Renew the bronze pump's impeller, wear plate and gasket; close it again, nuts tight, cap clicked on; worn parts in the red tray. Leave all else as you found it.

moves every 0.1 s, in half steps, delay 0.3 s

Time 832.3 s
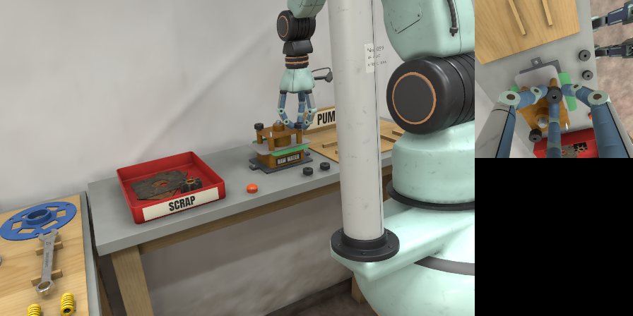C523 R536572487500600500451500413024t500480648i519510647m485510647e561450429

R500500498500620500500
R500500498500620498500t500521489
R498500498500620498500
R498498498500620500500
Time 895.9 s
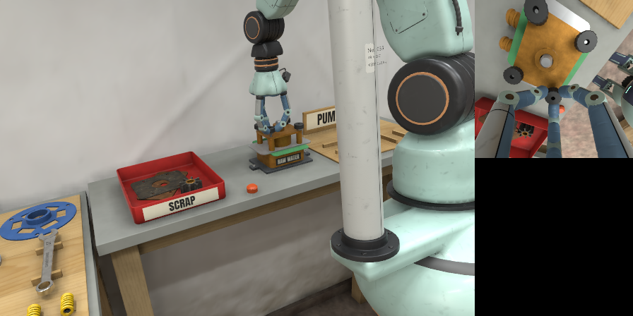C523 R516571478500600500537500407019t500482646i515508646m485509646e555451427

R500502500500514500500
R498502502500534500500
R498502502498556500500i477488485m521486487
R500502502498576500500
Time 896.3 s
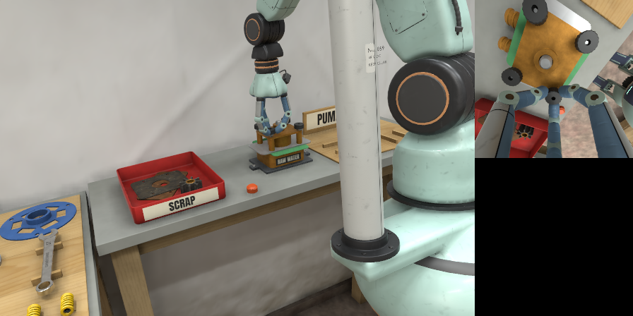C523 R516572478500600501536501407019t500482645i515508646m485509646e555451427

R500502502500598500500
R498502502500612500500
R498502502500618500500
R500502502500620498500
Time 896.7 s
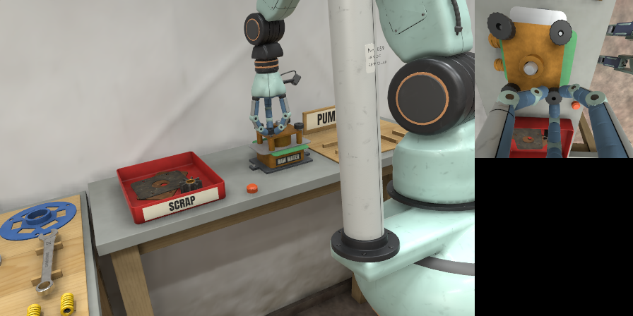C523 R516572478500600500490500401019t500482645i515508646m485510646e555451428

R500502502500622498500
R500502502500620500500
R500502502500622500500
R500502502500622498500
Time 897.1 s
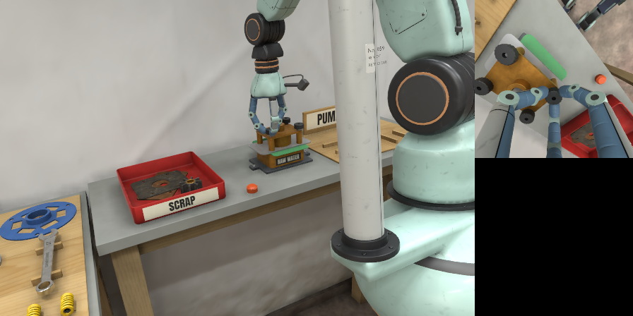C523 R516572478500600500417500444019t500482645i515508646m485509646e555451428

R500502502500622498500
R500502502500622500500i476488485m520485487
R500502502500620500500
R500502502500622498500
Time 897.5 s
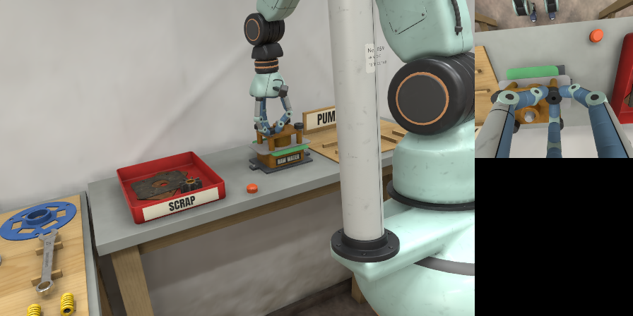C523 R516572478500600500405500531019t500482645i515508646m485509646e555451428

R500502502500620498500
R500502502502620500500
R500502500502622500500
R500502500500620498500
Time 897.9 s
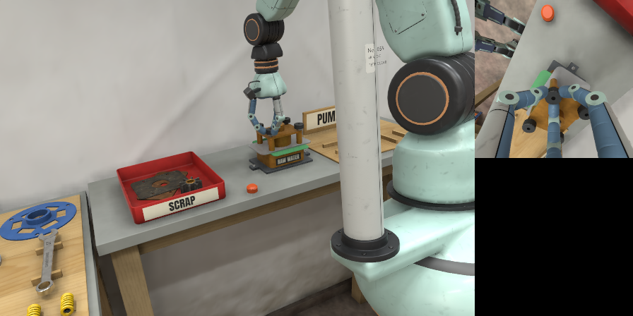C523 R516572479500600500464500593019t500482645i515508646m485509646e555451428

R500502500500620498500
R500502500500622500500
R500502500500622500500
R500502500500620498500
